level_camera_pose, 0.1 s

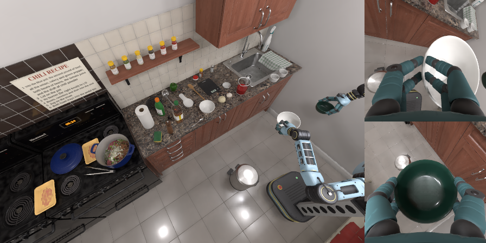R 1048 978 690, -54 84 1, 7 3 100, 103, tips 20 -59 131, 19 61 131, -19 57 132, -19 -55 132. L 655 971 534, 7 71 70, 75 -50 43, 0, tips 19 6 130, 19 -8 130, -19 -10 130, -19 4 130. Base. Camera 1186, -6 85 53, 100 7 0
R762744423446584501507503600103t500500500i500500500m500500500r500500500 L664743383507571570575450543000t500500500i500500500m500500500r500500500 B500500500

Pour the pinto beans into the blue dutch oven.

R761744422446584501507503600089t499533501i500447497m500450496r500548496 L663743383508571570575449543000t500477485i499538468m499531479r499472481 B507500501
